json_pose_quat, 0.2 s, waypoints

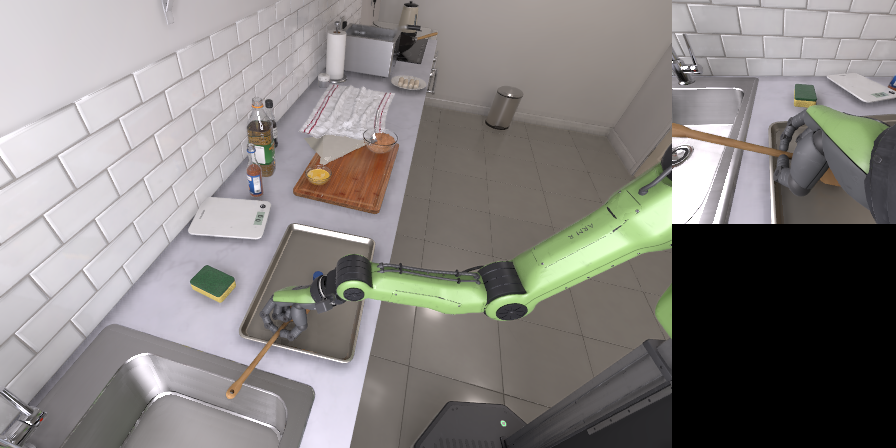R 674 -134 27, 26 43 -87, 83 -56 -3, 0, tips 18 35 107, 23 54 108, 6 45 62, -10 43 55. Camera 578 220 698, -1 -72 -69, -100 -4 6
{"arm": {"position": [0.674, -0.134, 0.027], "rotation": [0.133, -0.856, -0.448, -0.221], "gripper": 0.000, "thumb": [0.018, 0.035, 0.107], "index": [0.023, 0.054, 0.108], "middle": [0.006, 0.045, 0.062], "ring": [-0.010, 0.043, 0.055]}}

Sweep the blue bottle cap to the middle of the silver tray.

{"arm": {"position": [0.657, -0.123, 0.024], "rotation": [0.143, -0.854, -0.459, -0.200], "thumb": [0.020, 0.043, 0.102], "index": [0.021, 0.045, 0.102], "ring": [-0.010, 0.043, 0.056]}}
